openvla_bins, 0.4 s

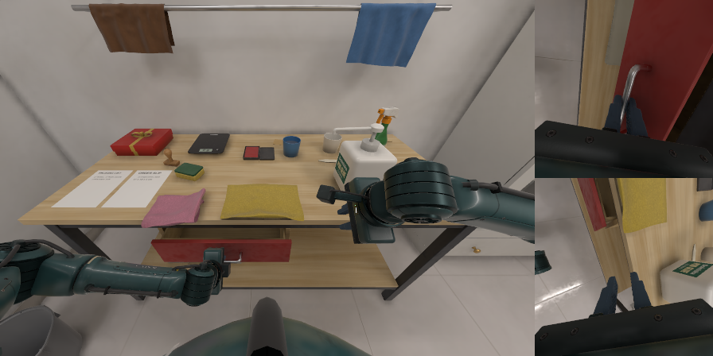R 177 94 407, -1 37 93, 0 -93 37, 23. L -151 276 590, -1 21 98, 0 -98 21, 10. Base. Head 0 38. Camera 1188, 0 -79 -62

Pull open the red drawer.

128 128 128 128 128 128 53 128 133 121 128 128 128 15 128 128 128 128 128
